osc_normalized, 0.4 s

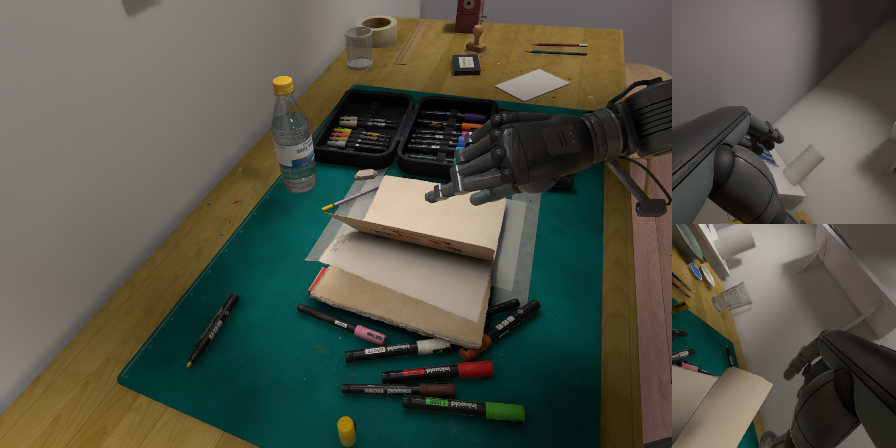R 446 -451 187, 57 -45 -69, 82 26 50, 47, tips 18 13 145, 18 104 149, 7 52 88, -12 48 79, -25 46 71. L 648 353 252, 68 -73 0, -72 -67 -20, 114, tips 18 13 147, 25 -124 148, 5 -124 149, -15 -125 145, -33 -123 122. Camera 673 -24 589, -9 -72 -68, -97 21 -9

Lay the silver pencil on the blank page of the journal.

[0.073, -0.349, -0.019, 0.244, -0.111, -0.370, 0.54, 0.011, 0.066, -0.067, 0.007, -0.087, -0.111, 0.000, 0.000, 0.000, 0.000, 0.000, 0.000, 0.000, 0.000, 0.000, -0.001, -0.002, 0.001, 0.000, 0.000, 0.000, -1.00, 0.000, 0.000, 0.000, 0.000, 0.000, 0.000, 0.000, 0.000, 0.000, 0.000, 0.000, 0.000, 0.000, 0.000, 0.000]
